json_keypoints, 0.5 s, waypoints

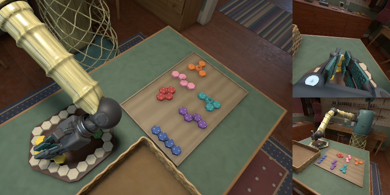R 827 -675 94, -37 -77 -51, -90 44 0, 13. Camera 1124 -614 676, -31 43 -85, 74 67 7
{"arm": {"points": [871.6, -582.1, 155.3, 841.5, -682.2, 94.1, 812.0, -667.8, 93.9]}}

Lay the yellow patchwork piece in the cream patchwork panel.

{"arm": {"points": [871.3, -581.4, 150.6, 836.4, -679.0, 89.1, 815.8, -668.9, 88.9]}}
